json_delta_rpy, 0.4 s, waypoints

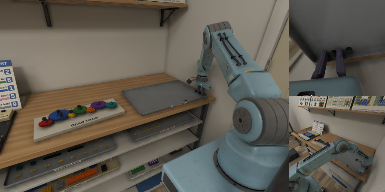R 577 -363 19, 1 0 -100, 100 -2 1, 24. Camera -67 413 455, 79 -42 -45, -47 -88 1

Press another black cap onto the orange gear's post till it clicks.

{"arm": {"position": {"x": 0.0, "y": 0.0, "z": 0.2}, "grip": 0.00}}
